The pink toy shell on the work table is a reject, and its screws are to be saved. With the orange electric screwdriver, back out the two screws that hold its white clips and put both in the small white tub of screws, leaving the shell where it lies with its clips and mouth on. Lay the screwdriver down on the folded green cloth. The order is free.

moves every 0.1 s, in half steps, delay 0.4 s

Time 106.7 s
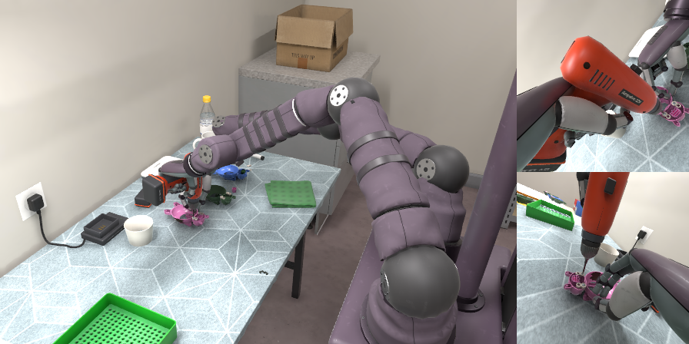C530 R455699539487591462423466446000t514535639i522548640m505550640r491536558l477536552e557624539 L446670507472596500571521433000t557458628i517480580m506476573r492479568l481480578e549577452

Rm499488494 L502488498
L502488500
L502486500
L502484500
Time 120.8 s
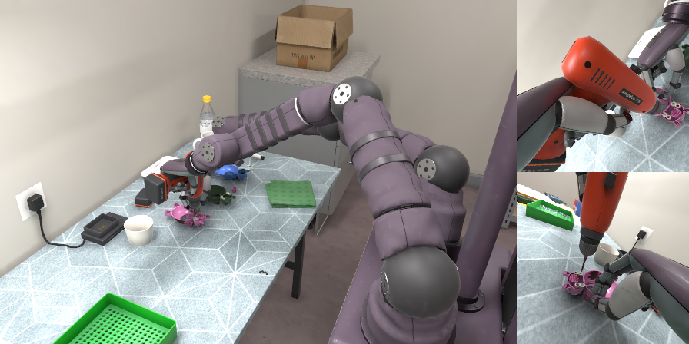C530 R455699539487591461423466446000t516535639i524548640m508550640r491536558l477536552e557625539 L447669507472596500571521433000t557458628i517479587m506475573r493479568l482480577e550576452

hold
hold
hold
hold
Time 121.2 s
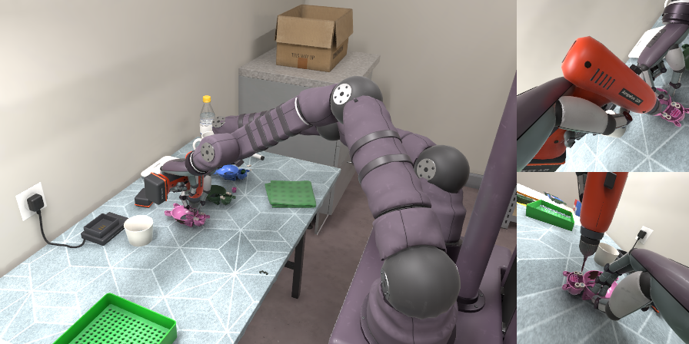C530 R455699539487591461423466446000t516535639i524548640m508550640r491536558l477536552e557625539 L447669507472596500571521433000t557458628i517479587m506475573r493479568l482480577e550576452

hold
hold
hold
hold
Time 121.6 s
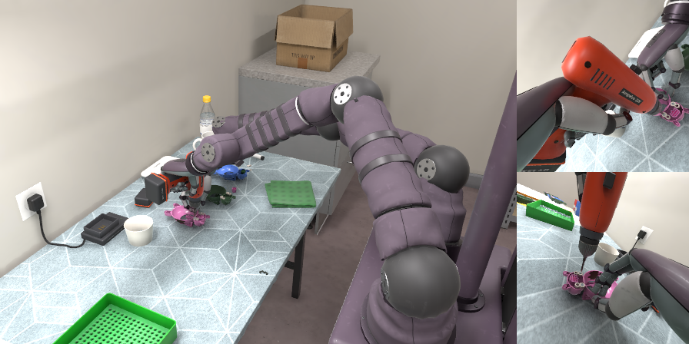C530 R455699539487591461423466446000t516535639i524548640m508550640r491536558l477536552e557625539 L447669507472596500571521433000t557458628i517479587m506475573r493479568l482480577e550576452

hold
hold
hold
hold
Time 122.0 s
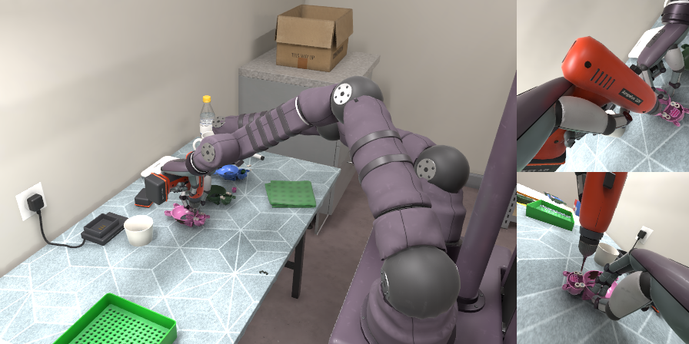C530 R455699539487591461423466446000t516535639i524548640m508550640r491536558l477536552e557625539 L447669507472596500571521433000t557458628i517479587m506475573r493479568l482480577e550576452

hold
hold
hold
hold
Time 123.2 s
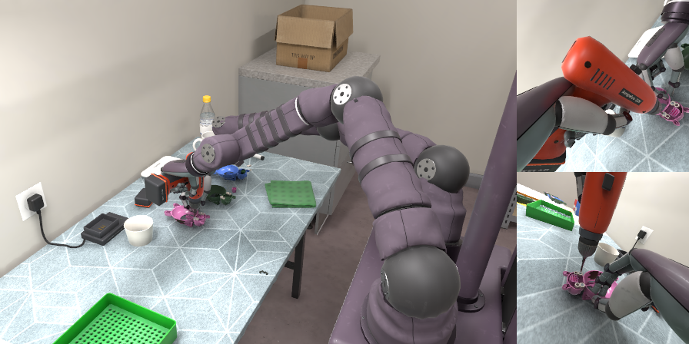C530 R455699539487591461423466446000t516535639i524548640m508550640r491536558l477536552e557625539 L447670507472596500571521433000t557458628i517479587m506475573r493479568l482480577e550576452

L502490498
hold
L502488498
hold
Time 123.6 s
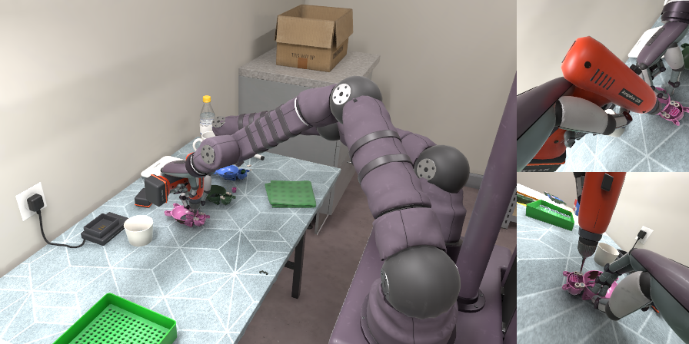C530 R455699539487591461423466446000t516535639i524548640m508550640r491536558l477536552e557625539 L447670507472596500571521433000t557458628i517479587m506475573r493479568l482480577e550576452

L502488498
L502488498
Rt504525490i497491495m498485491 L500486500
L500484500
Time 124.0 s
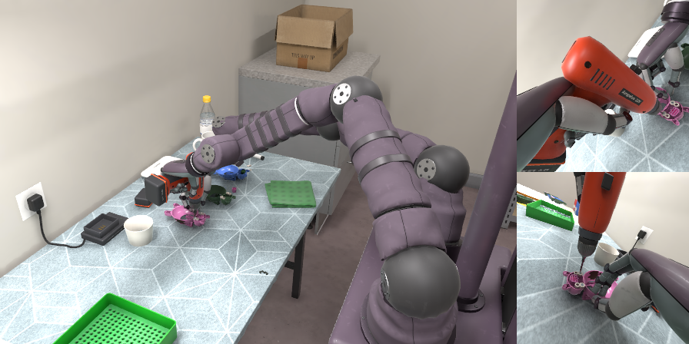C530 R455699539487591461423466446000t516535639i524548640m508550640r491536558l477536552e557625539 L447670507472596500571520433000t557458628i517479587m506475573r493479568l482480577e550576452

L500482500
L502480498
L502478498
L502478498
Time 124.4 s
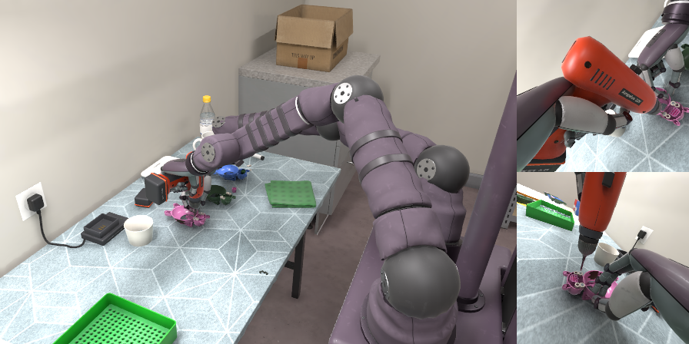C530 R455699539487591461423466446000t516535639i524548640m509550640r491536558l477536552e557625539 L447669507472596500571520433000t557458628i517479587m506475573r493479568l482480577e550575451

L502482498
hold
hold
hold
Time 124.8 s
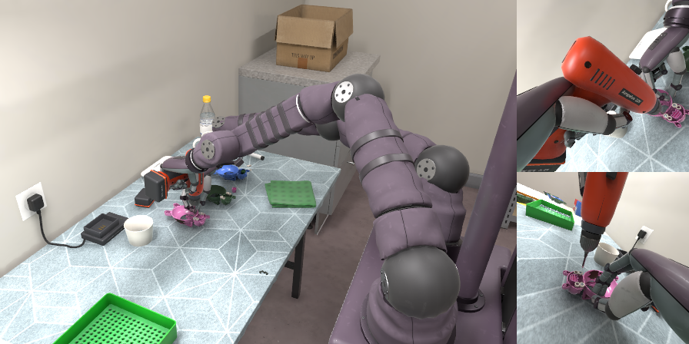C530 R455699539487591462423466446000t517535639i524548640m510550640r491536558l477536552e557625539 L447667507472596500571521433000t557458628i517479587m506475573r493479568l482480577e550575451

hold
hold
Ri498492497m496484491
hold
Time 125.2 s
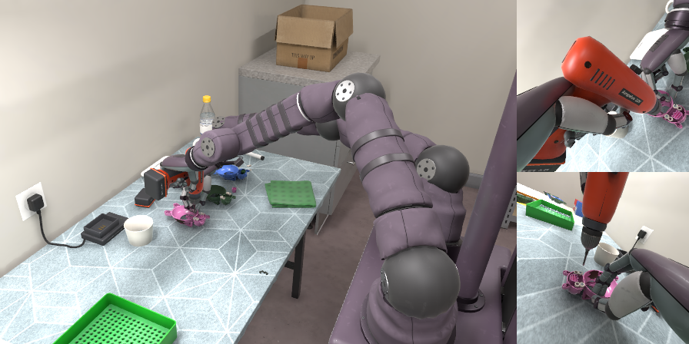C530 R455699539487591462423466446000t517535639i524548640m510550640r491536558l477536552e557625539 L447666507472596500571521433000t557458628i517479587m506475573r493479568l482480577e551574451

hold
hold
hold
hold
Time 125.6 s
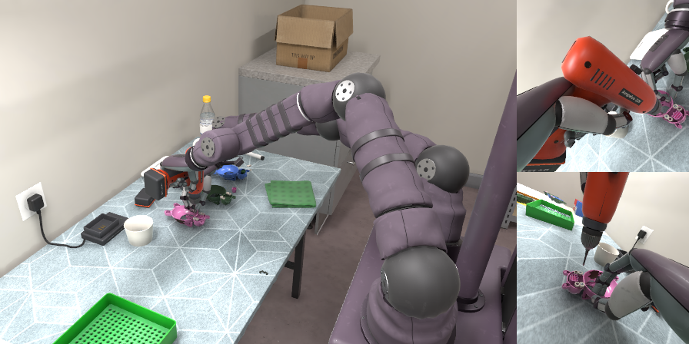C530 R455699539487591462423466446000t517535639i524548640m510550640r491536558l477536552e557625539 L447666507472596500571521433000t557458628i517479587m506475573r493479568l482480577e551574451

hold
hold
hold
Ri498493497m495483490
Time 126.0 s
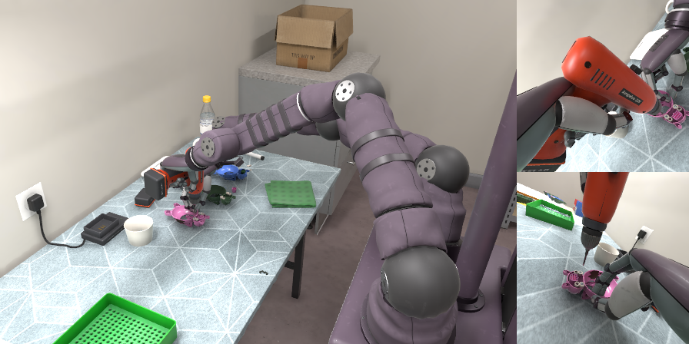C530 R455699539487591462423466446000t517535639i524548640m510550640r491536558l477536552e557625539 L447666507472596500571521433000t557458628i517479587m506475573r493479568l482480577e551574451

hold
hold
Rm497485491
hold
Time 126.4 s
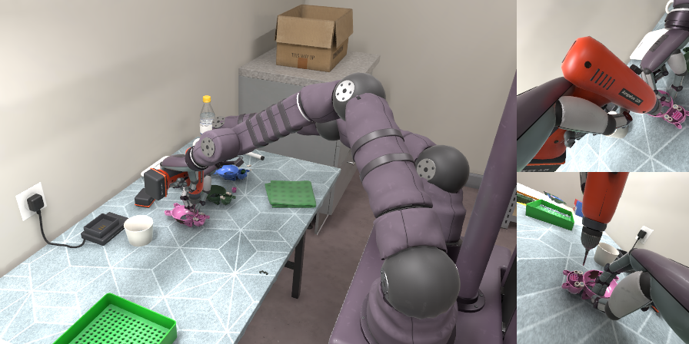C530 R455699539487591462423466446000t517535639i524548640m510550640r491536558l477536552e557625539 L447666507472596500571521433000t557458628i517479587m506475573r493479568l482480577e551574451

Ri498492496m499485492
Rt504525490i498491496m501487493
hold
hold
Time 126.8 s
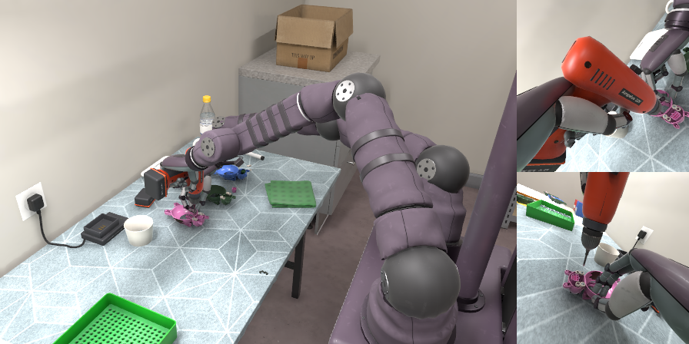C530 R455699538487591461423466446000t516535639i523549640m505550640r491536558l477536552e557625539 L447666507472596500571521433000t557458628i517479587m506475573r493479568l482480577e551574451

hold
hold
hold
Rt502524491i498490496m499486493
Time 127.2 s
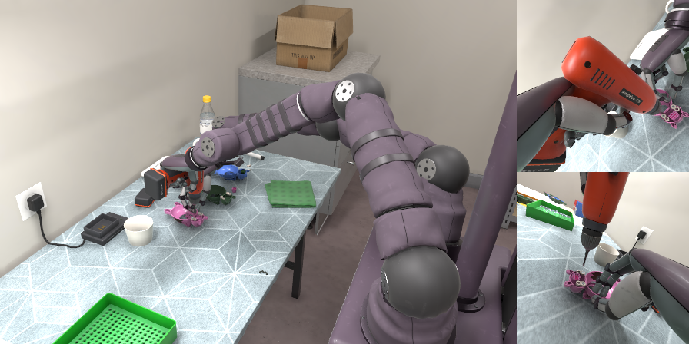C530 R455699538486591461423466446000t516536639i523550641m506550640r491536558l477536552e557625539 L447666507472596500571521433000t557458628i517479587m506475573r493479568l482480577e551574451

hold
hold
hold
hold
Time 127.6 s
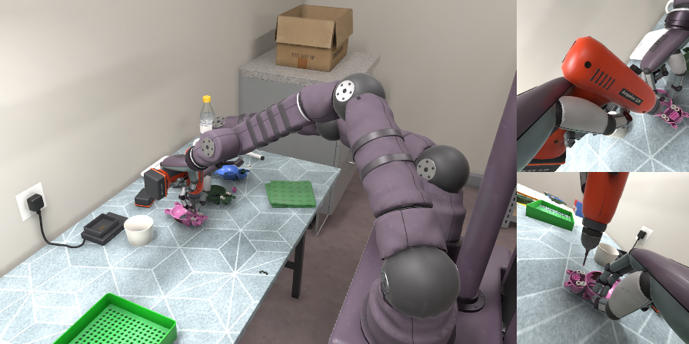C530 R455699538486591461423466446000t516536639i523550641m506550640r491536558l477536552e557625539 L447666507472596500571521433000t557458628i517479587m506475573r493479568l482480577e551574451

hold
Rm501487493
hold
hold
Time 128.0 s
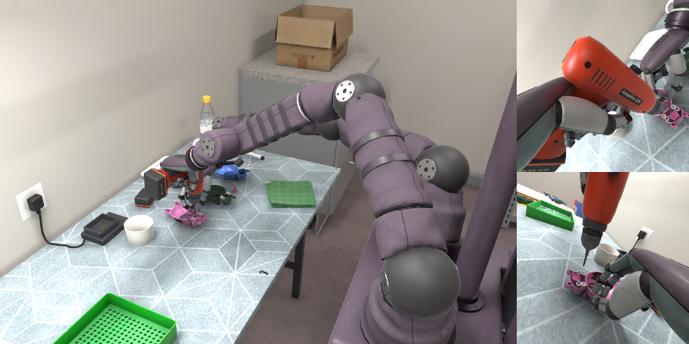C530 R455699538486591461423466446000t515535639i523550641m504550640r491536558l477536552e557625539 L447666507472596500571521433000t557458628i517479587m506475573r493479568l482480577e551574451

hold
hold
Rt501524490m499486492
hold
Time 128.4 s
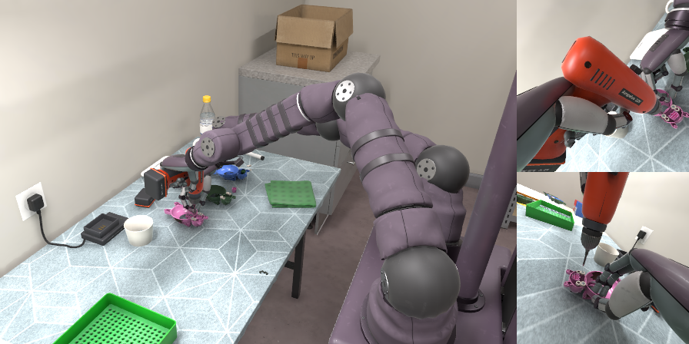C530 R455699539486591461423466447000t516536639i524550641m506550640r491536558l477536552e557625539 L447666507472596500571521433000t557458628i517479587m506475573r493479568l482480577e551574451

hold
hold
hold
hold
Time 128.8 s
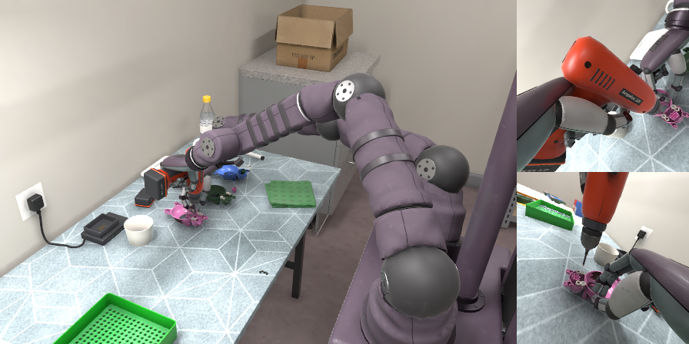C530 R455699539486591461423466447000t516536639i524550641m507550640r491536558l477536552e557625539 L447666507472596500571521433000t557458628i517479587m506475573r493479568l482480577e551574451

hold
hold
Rt500523491
hold
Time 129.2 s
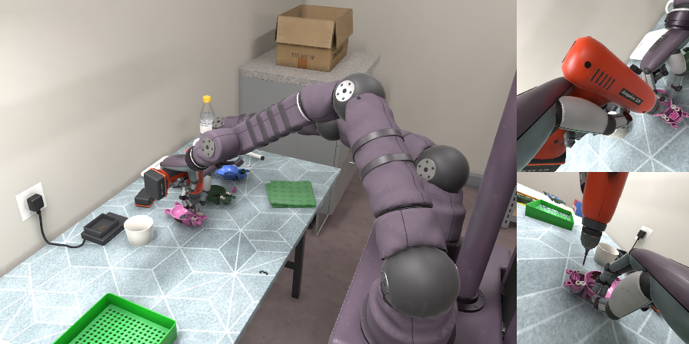C530 R455699539486591461423466447000t517536639i524550641m508550640r491536558l477536552e557625539 L447666507472596500571521433000t557458628i517479587m506475573r493479568l482480577e551574451

hold
hold
hold
hold
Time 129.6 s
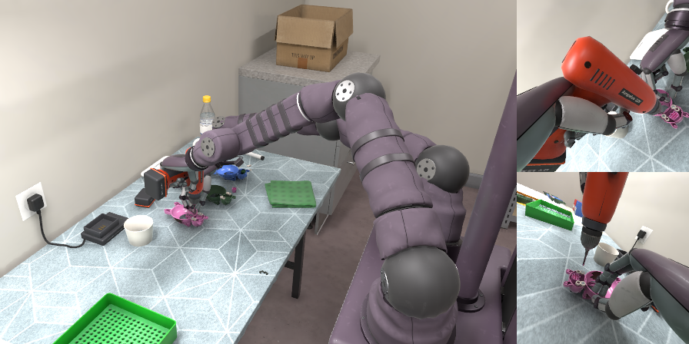C530 R455699539486591461423466447000t517536639i524550641m508550640r491536558l477536552e557625539 L447666507472596500571521433000t557458628i517479587m506475573r493479568l482480577e551574451

hold
hold
hold
hold
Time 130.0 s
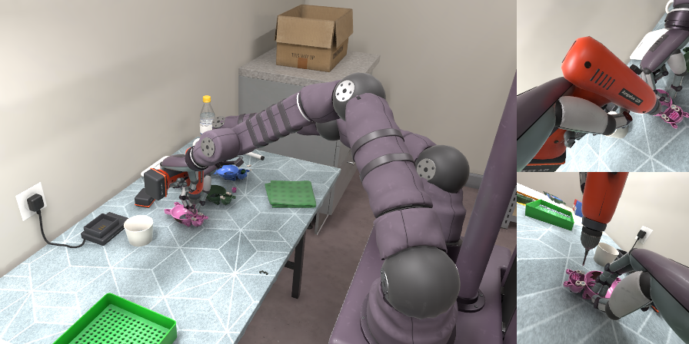C530 R455699539486591462423466447000t517536639i524550641m508550640r491536558l477536552e557625539 L447666507472596500571521433000t557458628i517479587m506475573r493479568l482480577e551574451

hold
hold
hold
hold
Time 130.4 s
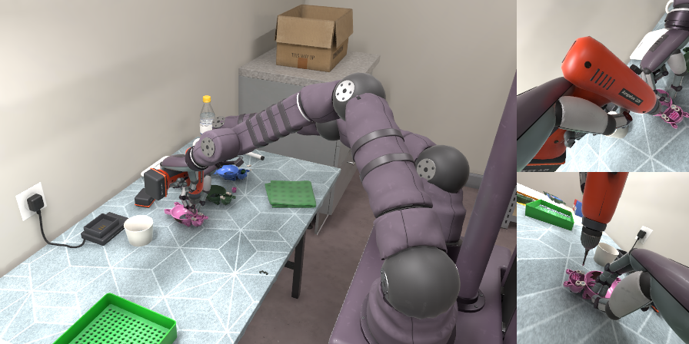C530 R455699539486591462423466447000t517536639i524550641m508550640r491536558l477536552e557625539 L447666507472596500571521433000t557458628i517479587m506475573r493479568l482480577e551574451

hold
hold
Rt499523491i498489495m497487494
hold
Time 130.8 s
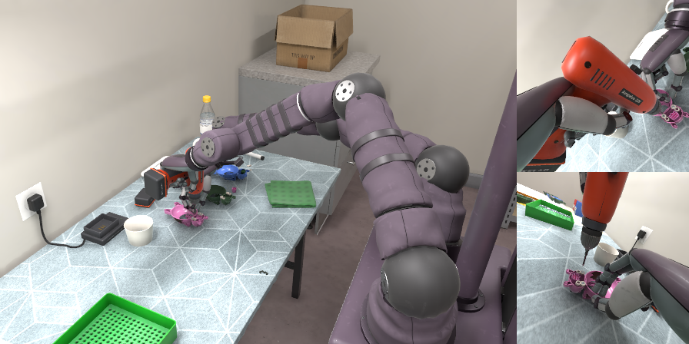C530 R455699539486591462423466447000t517536639i524550641m508550640r491536558l477536552e557625539 L447666507472596500571521433000t557458628i517479587m506475573r493479568l482480577e551574451

hold
hold
Ri497490496m501488494
hold
